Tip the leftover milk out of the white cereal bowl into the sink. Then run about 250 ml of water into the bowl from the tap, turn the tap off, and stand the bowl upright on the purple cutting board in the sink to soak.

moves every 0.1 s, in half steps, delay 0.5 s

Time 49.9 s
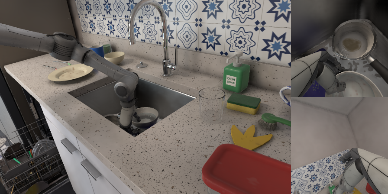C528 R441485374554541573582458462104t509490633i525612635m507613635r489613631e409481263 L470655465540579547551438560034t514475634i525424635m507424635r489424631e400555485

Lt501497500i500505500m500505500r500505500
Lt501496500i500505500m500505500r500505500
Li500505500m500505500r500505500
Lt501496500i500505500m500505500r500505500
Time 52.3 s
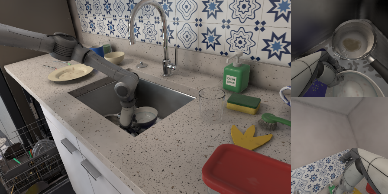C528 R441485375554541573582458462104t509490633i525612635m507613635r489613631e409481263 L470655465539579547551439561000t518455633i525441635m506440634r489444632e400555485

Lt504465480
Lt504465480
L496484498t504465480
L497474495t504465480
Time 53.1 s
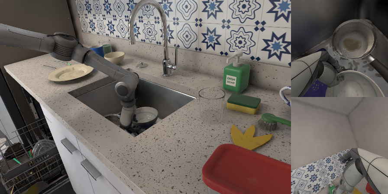C528 R441486375554541573582458462104t509490633i525612635m507613635r489613631e409481263 L470655465539579547551439561000t518455633i525441635m506440634r489444632e400555485

L508494440503520498500t504465480
L510494441503520498500t504465480
L507494443503520498500t504465480
L507494443501522497500t504465480
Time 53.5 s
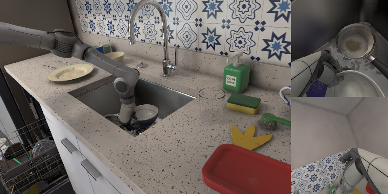C528 R441485375554541573582458462104t509490633i525612635m507613635r489613631e409481263 L471649461541579544554439558000t518455633i525441635m506440634r489444631e401552486

L508494440501522497500t504465480
L507498443502520496500t504465480
L506508453502516496500t504465480
L503516469501510497500t504465480
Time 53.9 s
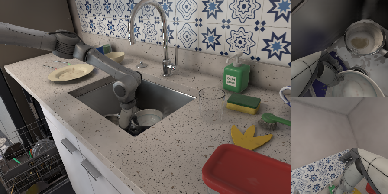C528 R441486374554541573582458462104t509490633i525612635m507613635r489613631e409481263 L473648449548579538562439549000t518455633i525441635m506440634r489444631e405552481

L500520484t504465480
L498516492501502497500t504465480
L496506498t504465480
L497498499t504465480
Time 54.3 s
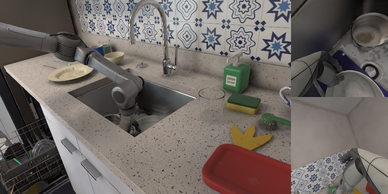C528 R441486374554541573582458462104t509490633i525612635m507613635r489613631e409481264 L476649436554579530569438538000t518455633i525441635m506440634r489444631e409554475

Lt504465480
Lt504465480
Lt504465480
Lt504465480
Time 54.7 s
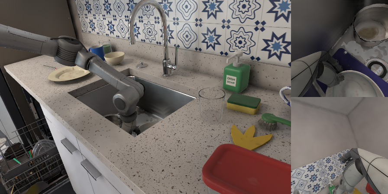C528 R441486374554541573582458462104t509490633i525612635m507613635r489613631e409481264 L476654433555579528570439536000t518455633i525441635m506440634r489444631e410557470

Lt504465480
L497496499t504465480
Lt504465480
L496496498t504465480
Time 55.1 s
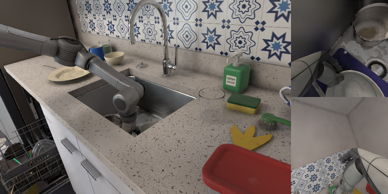C528 R441486374554541573582458462104t509490633i525612635m507613635r489613631e409481264 L476654433555579528570438536000t518455633i525441635m506440634r489444631e410557470

Lt504465480
Lt504465480
L497498499500500500500t504469484i496518492m500508496r500503498
Lt500489494i499503497m500497499r500491501
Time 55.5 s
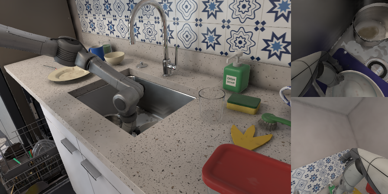C528 R441486374554541573582458462104t509490633i525612635m507613635r489613631e409481264 L476654433555579528570438536000t518455633i525441635m506440634r489444632e410557470

Lt497513500i501487500m500487500r500479502
Lt496522502i501481501r500484500
Lt496525502i500481502m500485502
Lt498513501i499491501r500494498
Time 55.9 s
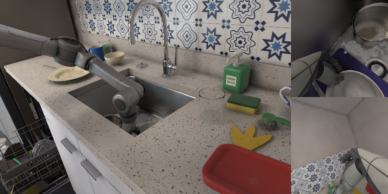C528 R441486374554541573582458462104t509490633i525612635m507613635r489613631e409481264 L476654433555579528570438536000t518455633i525441635m506440634r489444632e410557470

Lt500503500i500498500m500495501
Li500501500r500496500
hold
hold
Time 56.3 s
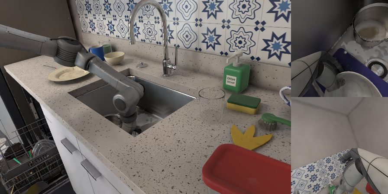C528 R441485374554541573582458462104t509490633i525612635m507613635r489613631e409481264 L476654433555579528570439536027t515470634i525426635m506428634r489426632e410557470

L494488497
L487470494
L484450493
L485432490
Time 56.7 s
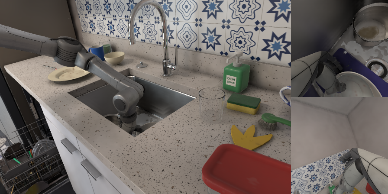C528 R441486374554541573582458462104t509490633i525612635m507613635r489613631e409481264 L476654433555579528570438536040t514478634i525421636m506421636r489421631e410557470

L493418488
L504410491
L514404492
L519402494
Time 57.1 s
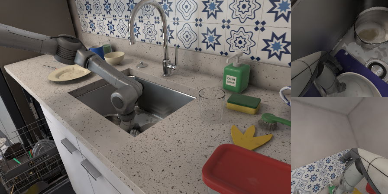C528 R441486374554541573582458462104t509490633i525612635m507613635r489613631e409481264 L475650433555579528570438536040t514477634i525421636m506421636r489420631e410556472

L521400493
L521398493
L520400491
L521400493
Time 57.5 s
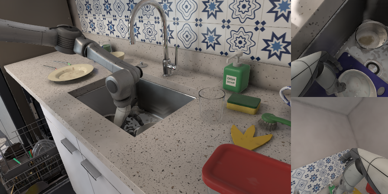C528 R441485374554541573582458462104t509490633i525612635m507613635r489613631e409481263 L474632431555579528570438536040t514477634i525421636m506421636r489420631e411547477

L519404494
L518410495
L515426494
L509446495
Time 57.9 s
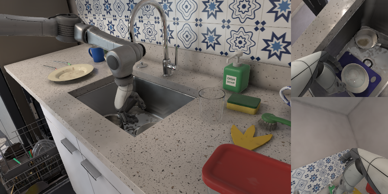C528 R441486374554541573582458462104t509490633i525612635m507613635r489613631e409481264 L479611429555579528570438536040t514477634i525421636m506421636r489420631e414536479

L505468497
L502486499
hold
hold
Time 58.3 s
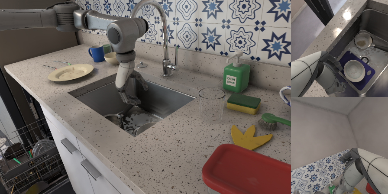C528 R441485374554541573582458462104t509490633i525612635m507613635r489613631e409481264 L484591428555579528570438536040t514477634i525421636m506421636r489420631e416526478

hold
hold
hold
hold
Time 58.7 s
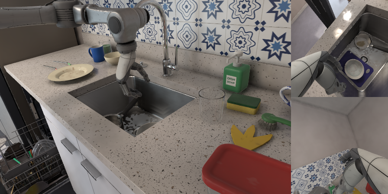C528 R441486374554541573582458462104t509490633i525612635m507613635r489613631e409481264 L485585428555579528570438536040t514477634i525421636m506421636r489420631e417522477

hold
hold
hold
hold
